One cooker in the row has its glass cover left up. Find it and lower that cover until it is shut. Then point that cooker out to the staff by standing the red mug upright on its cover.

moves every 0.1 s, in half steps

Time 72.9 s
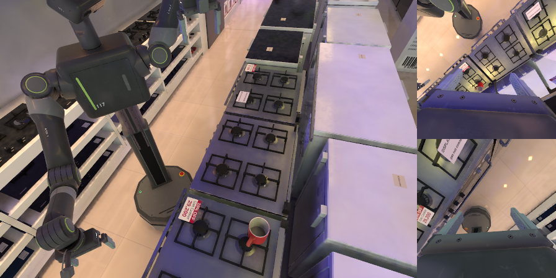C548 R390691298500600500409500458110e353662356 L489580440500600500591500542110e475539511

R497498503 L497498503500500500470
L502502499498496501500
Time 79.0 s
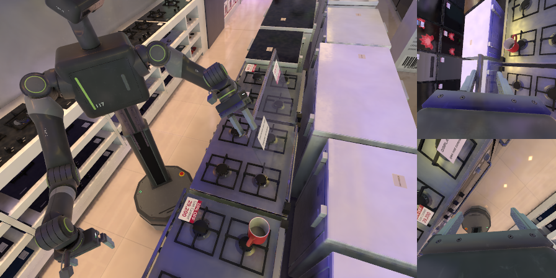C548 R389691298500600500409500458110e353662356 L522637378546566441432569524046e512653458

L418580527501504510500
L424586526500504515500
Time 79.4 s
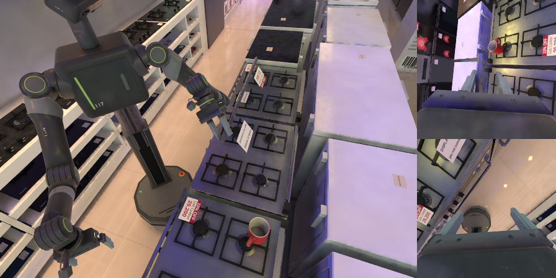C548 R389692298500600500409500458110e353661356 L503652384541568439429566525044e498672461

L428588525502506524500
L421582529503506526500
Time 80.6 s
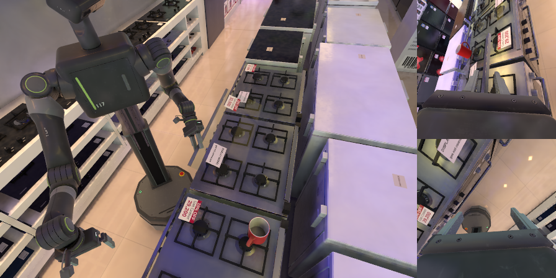C548 R389691298500600500409500458110e353662356 L474703414527550417436573524034e426681525

L511552559495486464500
L512550555497484466500
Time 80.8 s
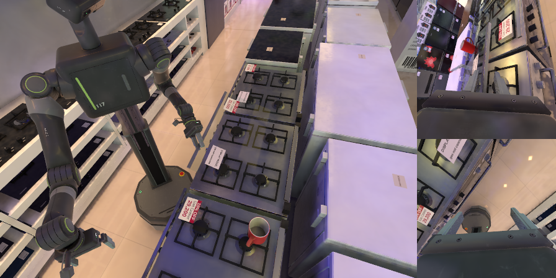C548 R389691298500600500409500458110e353661356 L475709421537544418446582519034e416677528

L512546553498482468500
L511544551498480468500
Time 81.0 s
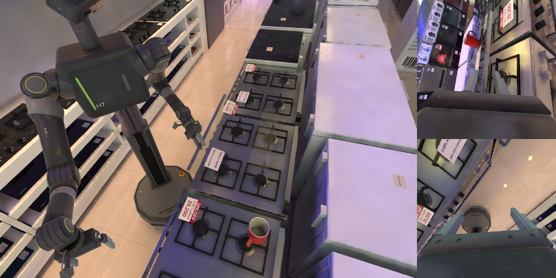C548 R389691298500600500409500458110e353661356 L476714426548538421455588515034e410674528

L509546549498480469500
L508546546498480469500
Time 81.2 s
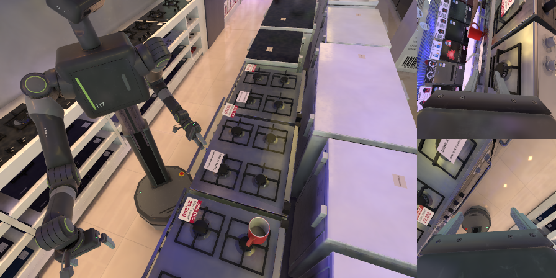C548 R389691298500600500409500458110e353661356 L478719432558531424465593511034e405673527

L505548544496480468500
L504550540494480469500
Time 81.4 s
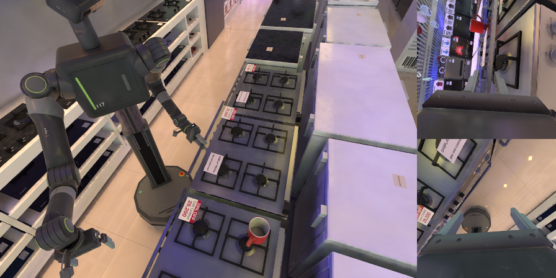C548 R389691298500600500409500458110e353661356 L479725436567522429476597508034e403674524

L504546532492482471500
R501498502 L504538522494486477500
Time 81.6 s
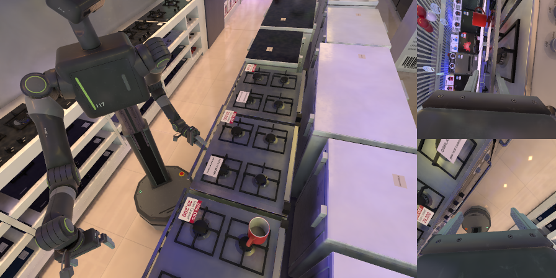C548 R389692298500600500409500458110e353661356 L479730440573512433487599504035e404677521

L504530515495490483500
L503522510496494486500
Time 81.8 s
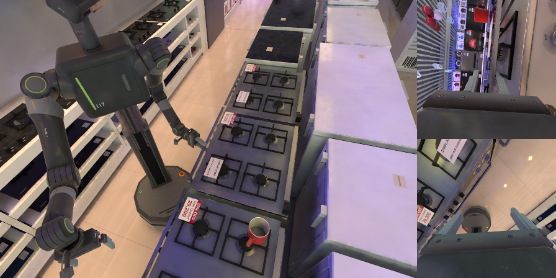C548 R389691298500600500409500458110e353661356 L479734441576506436494600502035e406679518

L502518506497496490500
L501516504498496492500
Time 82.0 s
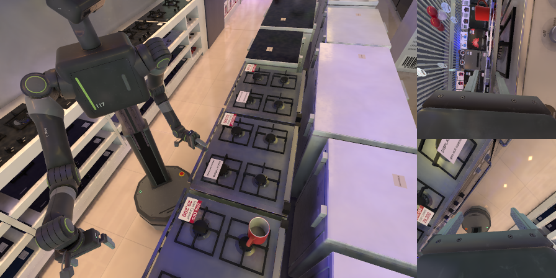C548 R390691298500600500409500458110e353661356 L480736442577502437499600501034e408681517

L501516504498496494500
L501510502
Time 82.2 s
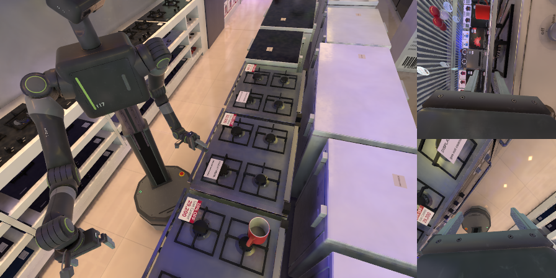C548 R389691298500600500409500458110e353661356 L480738442578499438501600500034e409682515

hold
hold
hold
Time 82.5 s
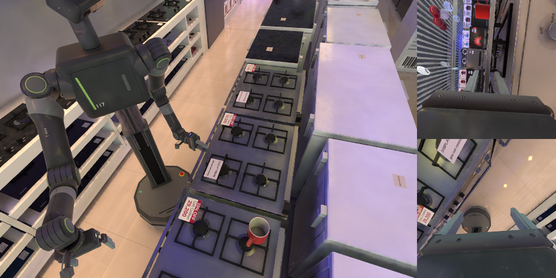C548 R389691298500600500409500458110e353661356 L480738442579499438501600500034e409683515

hold
L501502502
L502504501
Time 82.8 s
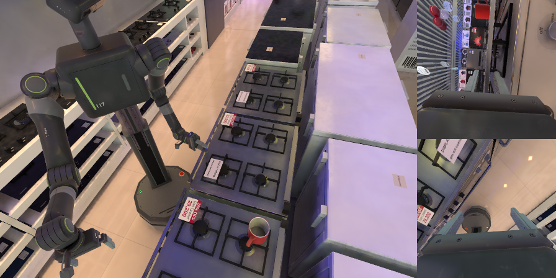C548 R389691298500600500409500458110e353661356 L480739442579499438501600501034e409683514

hold
hold
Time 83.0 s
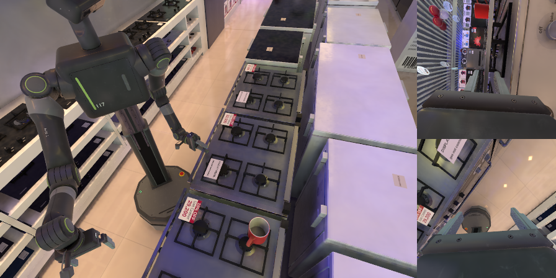C548 R390692298500600500409500458110e353661356 L480739442579499438501600500034e410683514

hold
L493498522
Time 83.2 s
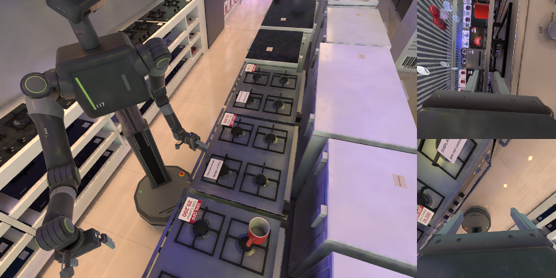C548 R389691298500600500409500458110e353661356 L480739443579499438501600500034e410683514

L486498549
L481500571
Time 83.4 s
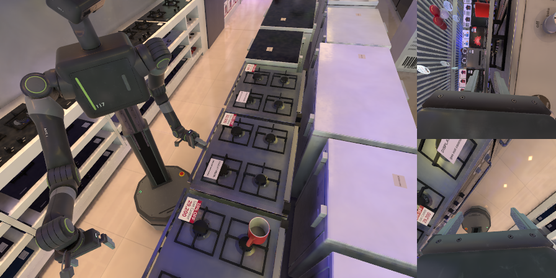C548 R390691298500600500409500458110e353661356 L478739449579500438501600501034e409681517

L478500582
L481498571500498508500
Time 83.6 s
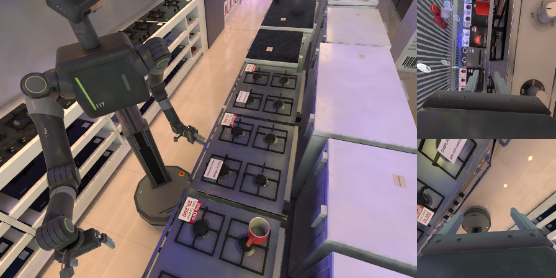C548 R389691298500600500409500458110e353661356 L476739458579500438500600501034e408678521

L485494553503498518500
L487488536503498526500
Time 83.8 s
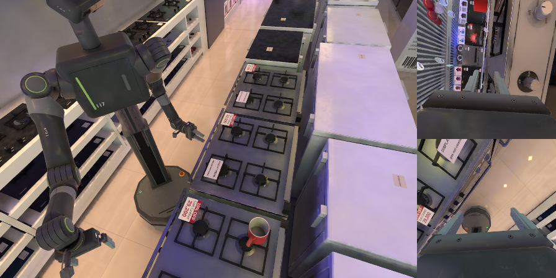C548 R390691298500600500409500458110e353661356 L474738463579508439491600502034e405674526

L486482524503496534500
L486476510501498537500
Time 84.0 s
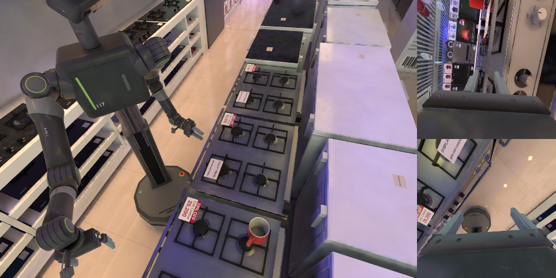C548 R390691298500600500409500458110e353661356 L473736465578520440477597502034e401668530

L487470499499502537500
L490466484497504536500
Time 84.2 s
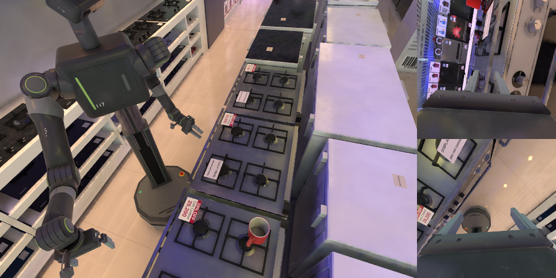C548 R389691298500600500409500458110e353661356 L471732464574530439463593502034e397663533

L492462471497504536500
L494462460495506536500
